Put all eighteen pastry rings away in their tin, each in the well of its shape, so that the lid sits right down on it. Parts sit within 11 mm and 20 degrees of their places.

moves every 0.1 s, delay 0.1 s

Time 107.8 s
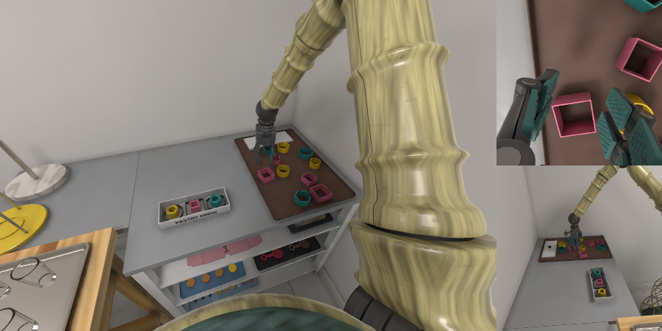C541 R520637428500600499600500503056e547489353 E476541

R533503533501505500500e517516513
R524504524500504499500
R515504514
R506502506501501500500
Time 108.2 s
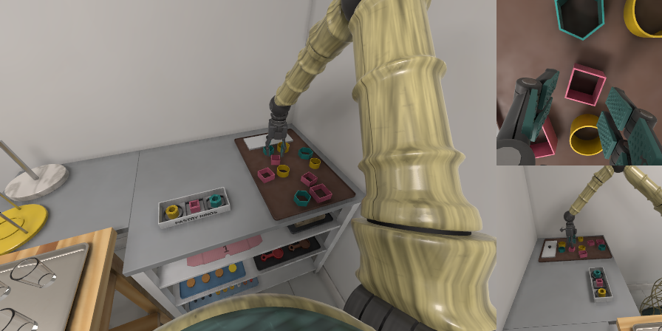C541 R533639441500600499600500496056e555497359 E476541

hold
hold
hold
hold
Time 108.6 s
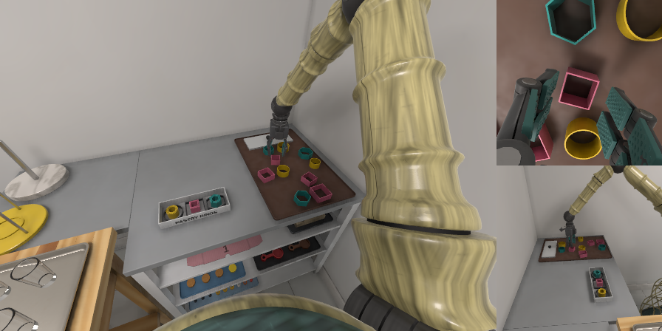C541 R534639442500600500600500496056e556497359 E476541

hold
R499504499
R499509499
R499514499
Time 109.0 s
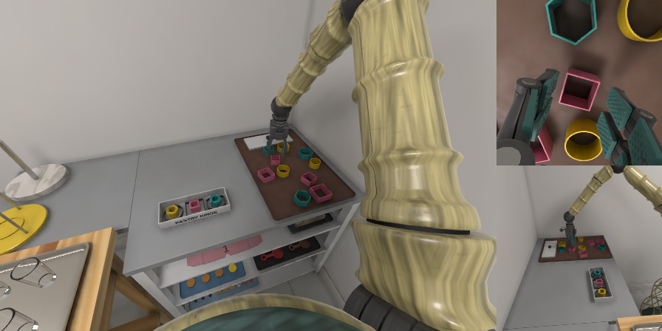C541 R533641442500600500600500496056e555498360 E476541

R500516499
R500513500
R499508500
R499503499
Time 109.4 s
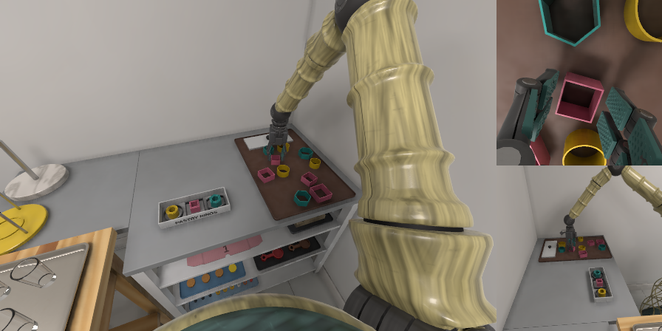C541 R533647442500600500600500496056e554501362 E476541

hold
hold
R500499500500500500483
hold
hold
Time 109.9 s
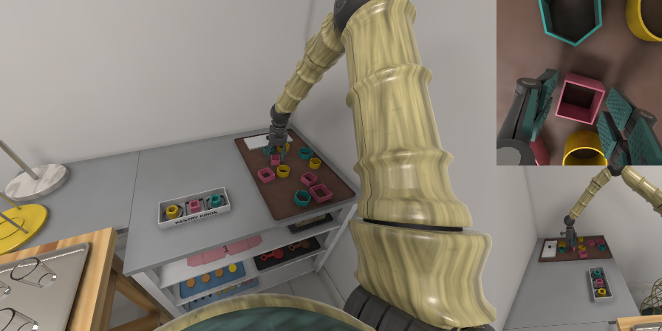C541 R533647442500600500600500496051e555501363 E476541

hold
hold
R499500499500500500496
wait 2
R500500500
R500495500
R500488500
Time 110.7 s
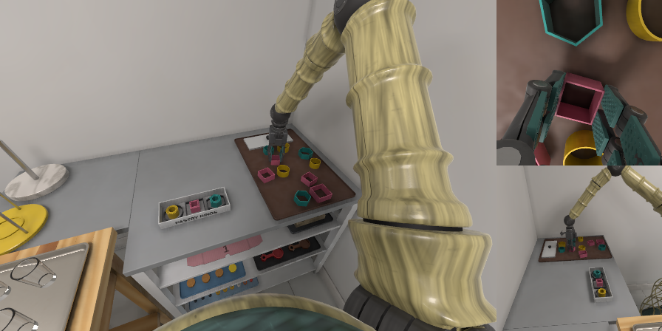C541 R533647442500600500600500496042e555501362 E476541

R498480498
R494474495
R484475487500498500500
R472483476500496499500
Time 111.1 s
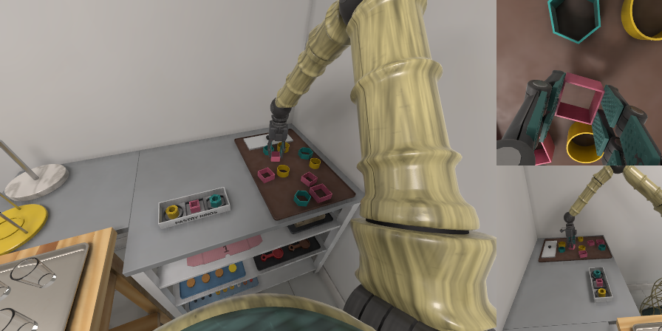C541 R532639441500600500600500496042e555496359 E476541

R462489469500495499500
R458492466500495500500e480483485
R458494464499495500500
R458496464499495501500
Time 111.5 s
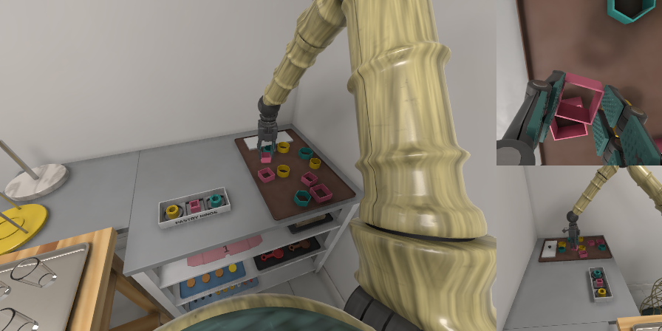C541 R518634428501600501600499503042e546488352 E476541

R457497465500495501500
R457498464500495500500
R458498465500495500500
R458499465499495500500
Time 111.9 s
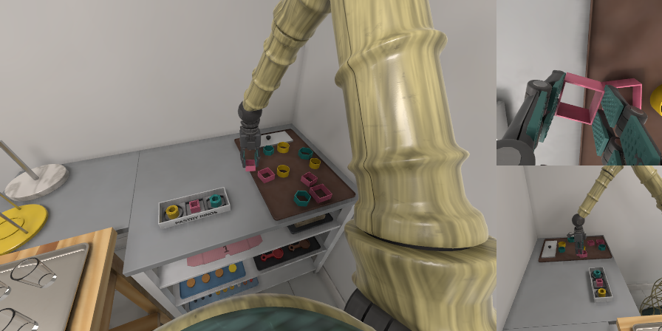C541 R499633412500600501599500510042e534482345 E476541

R458500465499495500500
R458501465500495501500
R458501465500495501500e478496487
R458501465499495500500
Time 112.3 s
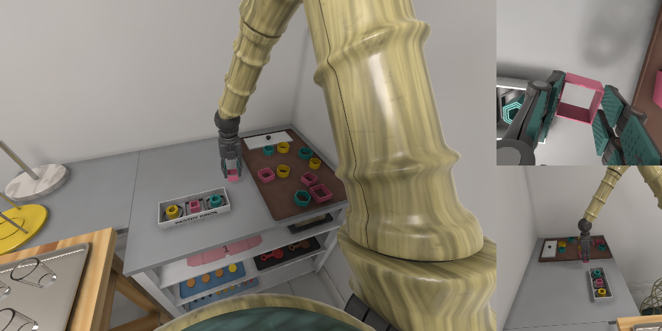C541 R478633395500600501598500519042e518478336 E476541

R459502466499495500500
R458503466500494501500
R458504466500495501500
R460505467500495500500
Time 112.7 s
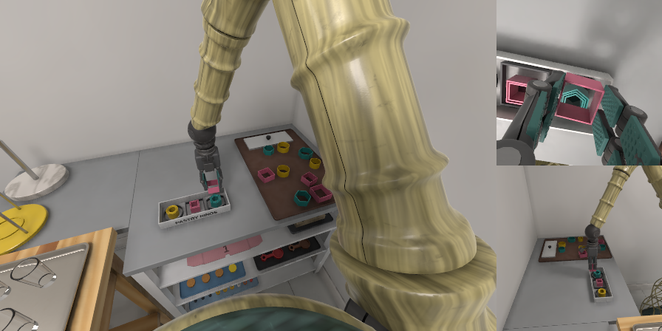C541 R462634381500600500597500526042e509478330 E476541

R468507473500496500500
R479508483
R490506492499499501500
R497503498
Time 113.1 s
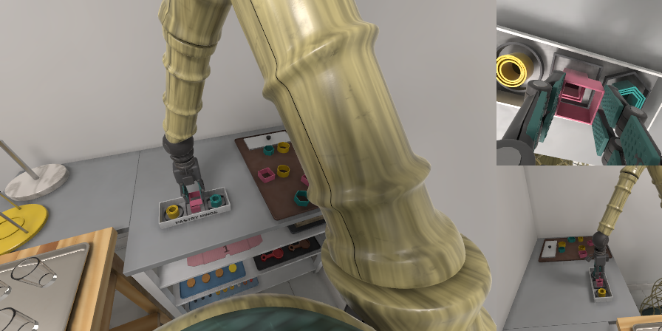C541 R447638369501600500595499531042e497480325 E476541

hold
hold
R499499499
hold
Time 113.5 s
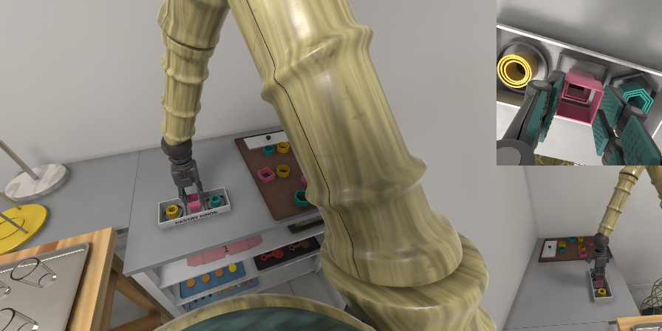C541 R447638368500600500595500532042e497480326 E476541

R500500500
R499501501499499499500
R498502501498499499500
R499504500498500499500
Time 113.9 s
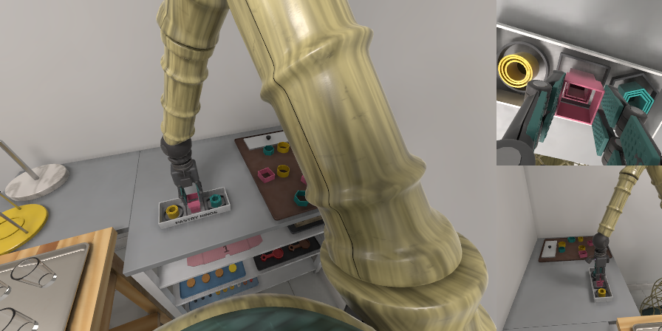C541 R446638369500600499595500532042e497480326 E476541

R500505500
R500505500
R500505500
R500504500
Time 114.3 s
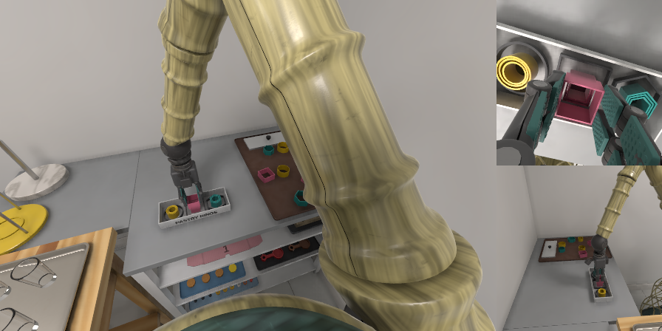C541 R446641369501600497595500532042e496482328 E476541

R500504500
R500504499
R500504500
R500504500
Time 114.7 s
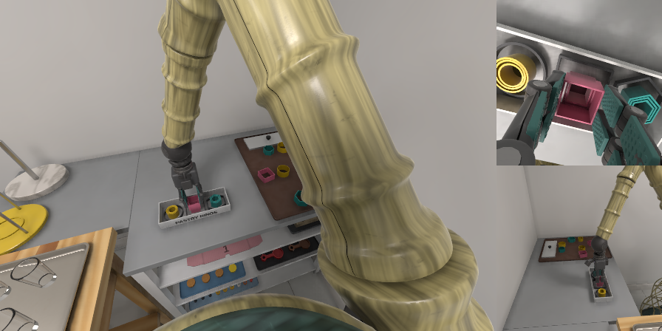C541 R446642369501600498595500532042e495483329 E476541

R500504500
R500504500
R500505500
R499505500
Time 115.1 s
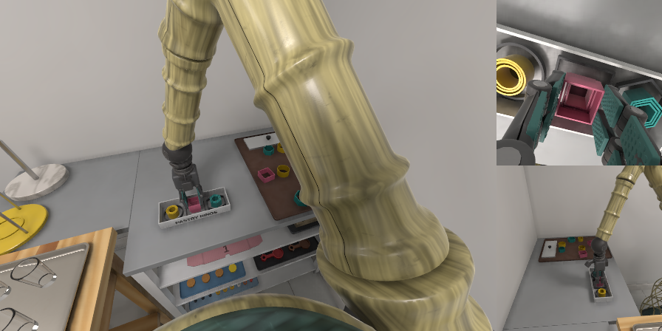C541 R446644369501600497595500532042e494485330 E476541

R499505500
R500505500
R500505500500500500510
R500503500500500500505
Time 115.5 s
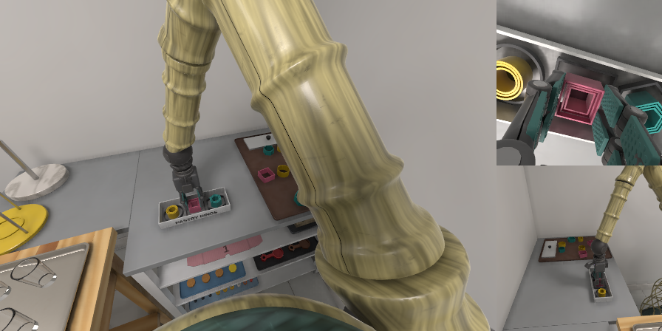C541 R446647369501600497595500532042e493486330 E476541

hold
hold
hold
hold
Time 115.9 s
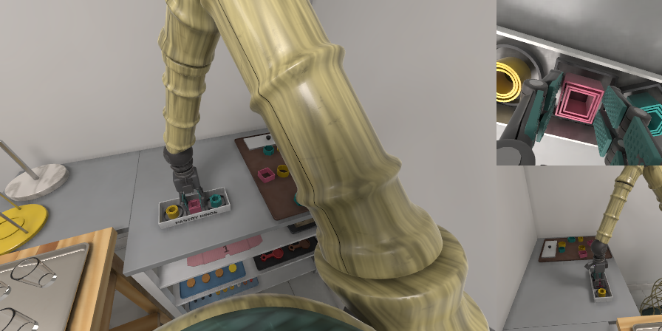C541 R446647369501600497595500532048e493486331 E476541

R500493499
R502486500500501500500
R514484506500504500500
R527487513500509500512
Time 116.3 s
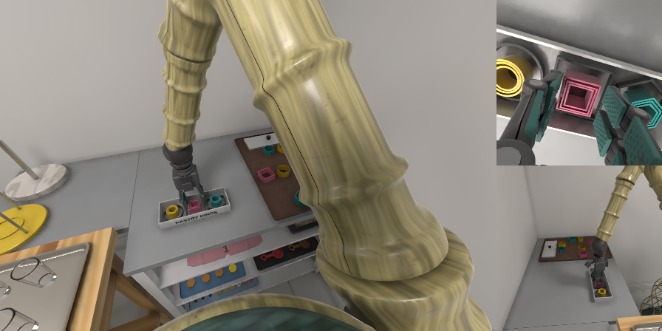C541 R447644369501600498595500531048e494484330 E476541

R538491518500513500500e526490505
R544493521500515500500e528492507
R547494522501515500500e526493507
R548496522501516499500e524494506
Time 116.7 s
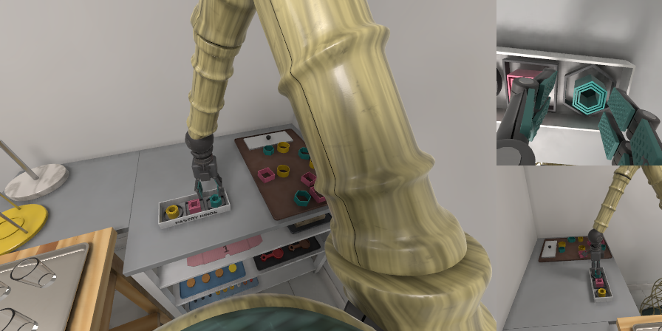C541 R464639378500600498599500512060e505480331 E476541

R547497522500516499500
R547497522500516499500
R547497523501516499500
R547498523501516499500
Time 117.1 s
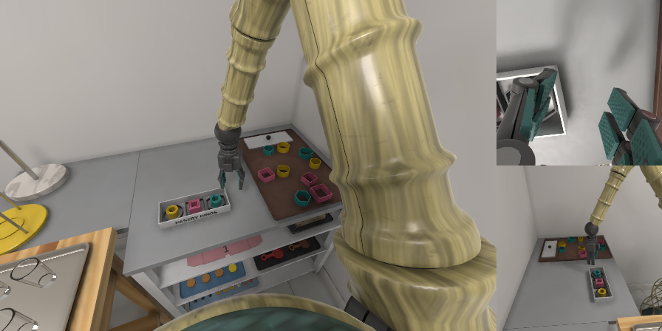C541 R488638389500600498599500484060e519478335 E476541

R547499522500515499500
R548499523500515499500
R547499523501516499500
R547499522501516499500
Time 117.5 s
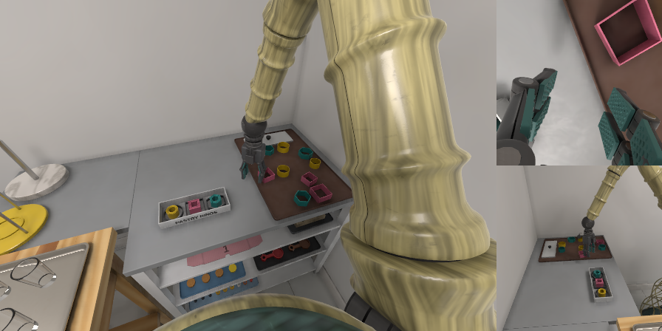C541 R509637400500600498592499461060e529478339 E476541

R547499522501516499500
R546499523500516499500
R547500523500516499500e524506510
R547500523501515499500e524506510
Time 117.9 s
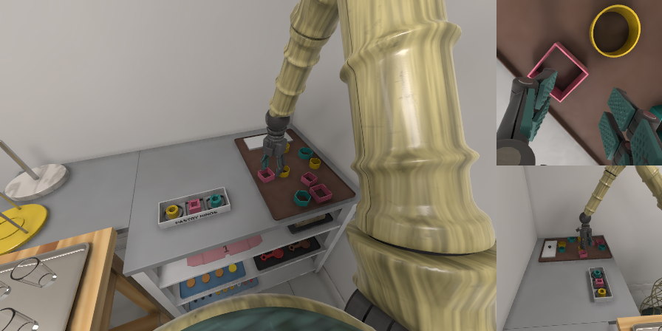C541 R528637409500600498581499442060e537480342 E476541

R547500523501515500500e520507509
R547500522501516499500e518508509
R547501522501516499500e518510510
R547501523500516499500e518511511
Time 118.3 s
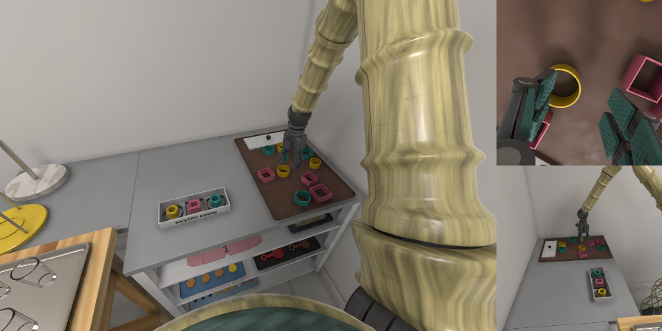C541 R552637421499600500563500422060e550484348 E476541

R548501523500516499500e517512512
R547501523501516499500
R545502522501515499500
R540503520501513499500
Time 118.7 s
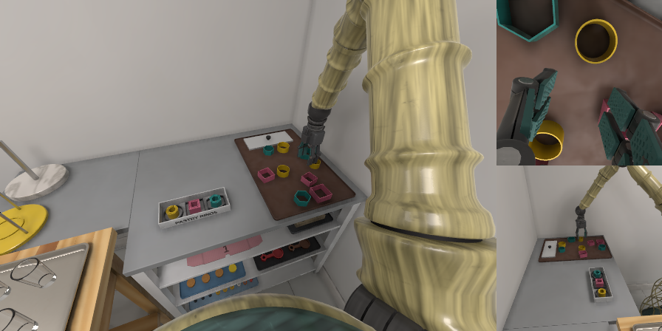C541 R573638431500600499542500409060e558490353 E476541

R530504515501510499500
R518504508500506500500
R507501503500503500500
hold
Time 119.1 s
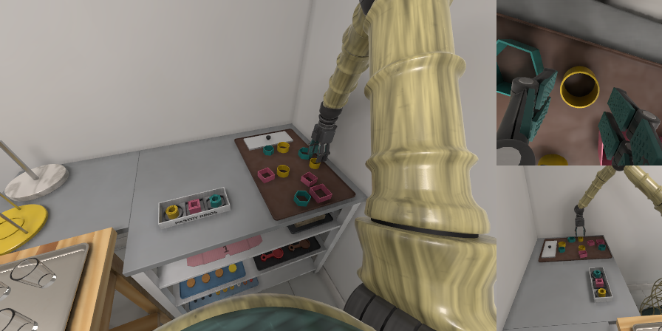C541 R582640435499600499532500405060e561494356 E476541

hold
hold
hold
hold
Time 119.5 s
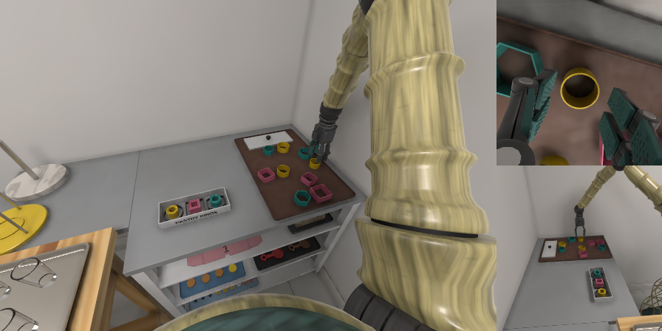C541 R582639436500600500532500405060e561494356 E476541

R500504499
R500509499
R500514500
R499516500
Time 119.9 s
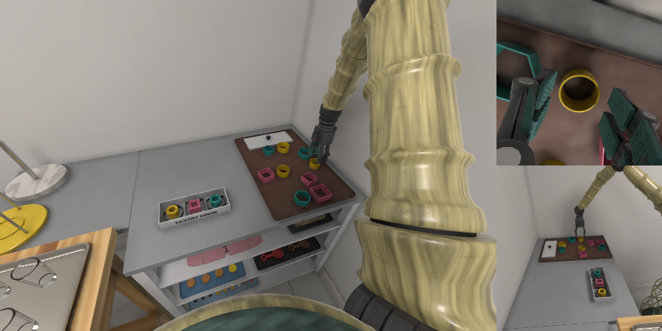C541 R583642436500600500532500405060e561495357 E476541

R499513499
R500507499
R500503499
hold
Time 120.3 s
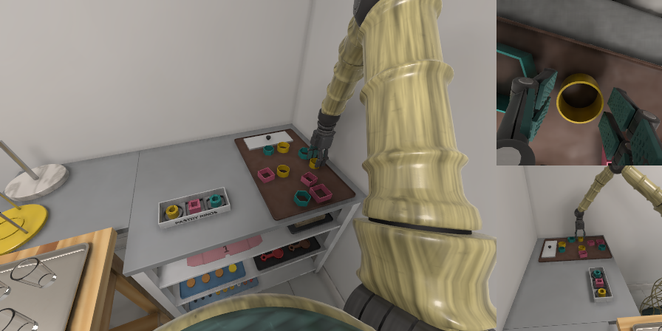C541 R582647436500600500532500405060e562499360 E476541

hold
R500499500500500500484
hold
hold
hold
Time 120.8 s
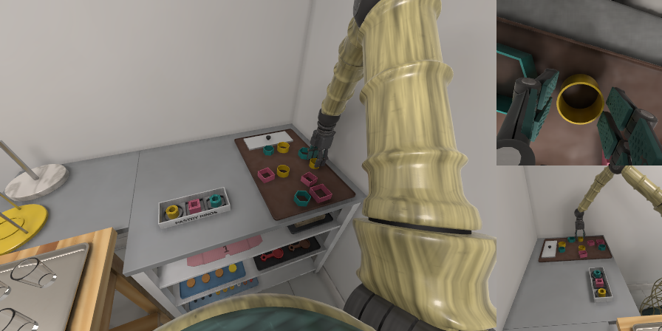C541 R582647436500600500532500405048e562499360 E476541

hold
hold
R499492499
R499484499
R495477497500499500500
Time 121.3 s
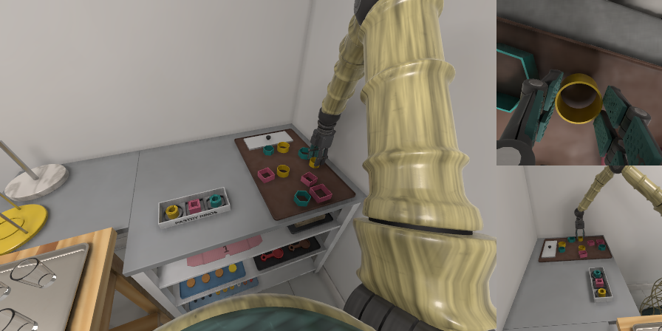C541 R582644435500600500532500405047e561497358 E476541

R489475495500497500500
R475480489500493500500
R461487482500489500500
R453491478500487500500
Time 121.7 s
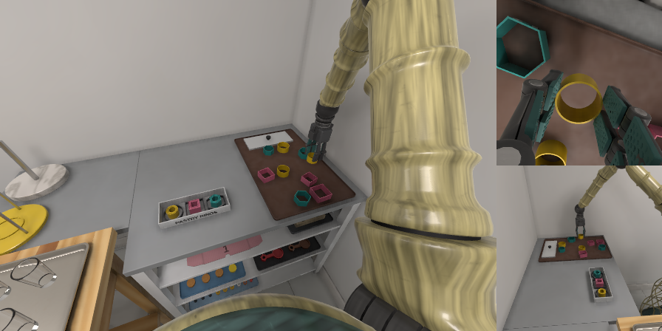C541 R572636431500600500541500409047e556489352 E476541

R451493477500486500500e482484485
R451495477500486500500
R451496477500485501500
R451497477499485501500
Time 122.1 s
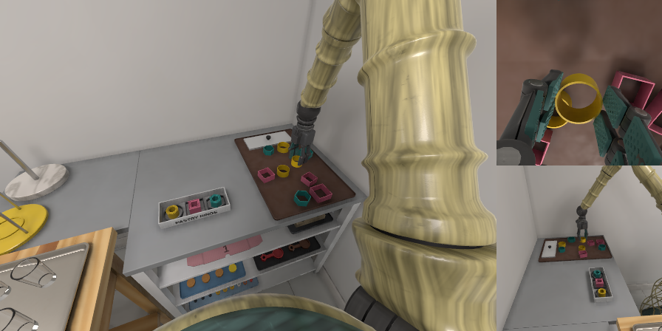C541 R550634420500600501560500420047e547482345 E476541

R450497477499486500500
R450498477500486500500
R451498476500486501500
R452498476500486501500
